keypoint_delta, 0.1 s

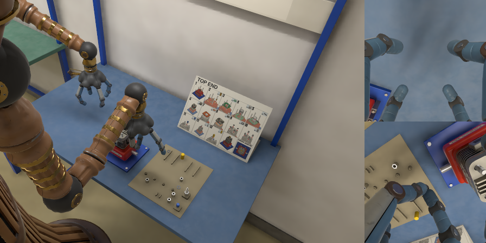R -109 941 812, 1 100 0, 30 0 96, 0, tips 0 -10 179, 116 0 177, 1 7 179, -116 0 177. L -373 993 1160, 0 100 0, -63 0 78, 101, tips 0 60 179, 61 0 179, 0 -60 179, -60 0 179. Base. Camera 1108, 6 69 72, 100 -9 0

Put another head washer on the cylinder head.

R461473525499500500499500500t500508496i500500499m499488493r500500500 L500500500503500496497500503t500500500i501500500m500500500r500500500 B500500500
